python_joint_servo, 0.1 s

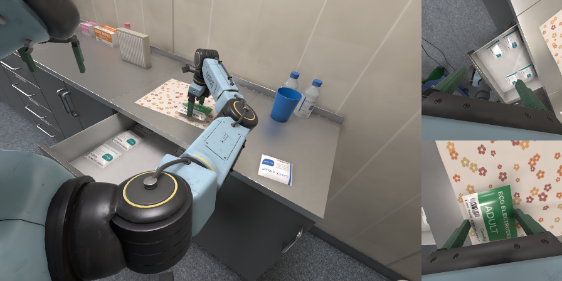R joints 76 43 -59 56 74 -96 -44, 581 -403 197, 8 10 -99, 80 -60 1, 98. L joints 116 3 -101 56 -63 98 -128, 516 15 386, 0 0 -100, 0 -100 0, 110. Torso joints 223. Camera -107 -254 656, 70 -24 -67, -22 -97 12
right.servo_j([1.324, 0.750, -1.033, 0.984, 1.297, -1.672, -0.766])
right.gripper.move(0.098)
left.servo_j([2.029, 0.059, -1.756, 0.972, -1.108, 1.704, -2.240])
left.gripper.move(0.110)
torso.move(0.223)

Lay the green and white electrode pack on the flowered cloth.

right.servo_j([1.308, 0.733, -1.035, 0.929, 1.287, -1.639, -0.813])
right.gripper.move(0.110)
left.servo_j([2.029, 0.059, -1.756, 0.971, -1.107, 1.705, -2.241])
